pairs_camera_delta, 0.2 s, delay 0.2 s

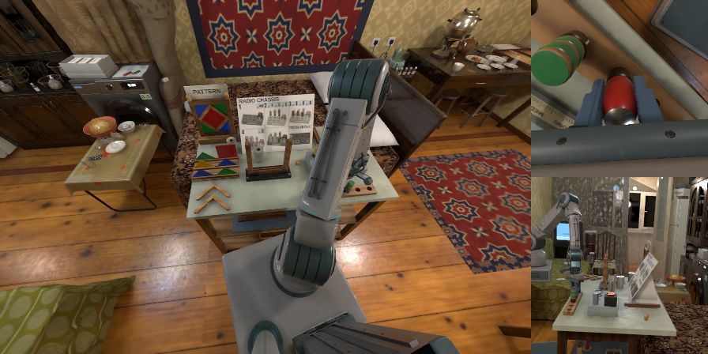R 339 56 842, 1 59 81, -60 65 -47, 30. Base. Camera 767, 0 -59 -81

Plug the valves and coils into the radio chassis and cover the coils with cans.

position x=+5 y=-40 z=-39 rotation rx=+0.1 ry=-6.1 rz=-8.0 grip=-30 | base forward=+0 left=+0 turn_left=+0.0
